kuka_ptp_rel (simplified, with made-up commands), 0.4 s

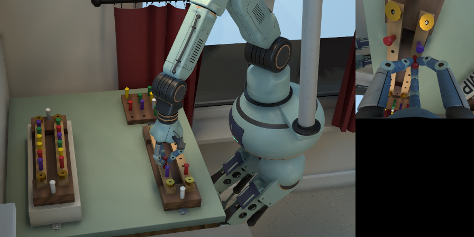R joints -34 23 112 -8 38 56, 358 250 86, 0 0 -100, 96 -27 0, 6, tips 0 -11 145, 11 6 145, -9 5 146. Torso joints 242. Base. Camera 659 1476 1155, -21 -78 -59, -97 22 5

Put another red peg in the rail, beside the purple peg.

PTP_REL {A1 0.13, A2 0.98, A3 -0.02, A4 -0.16, A5 -0.95, A6 0.09}
GRIP(0.0)
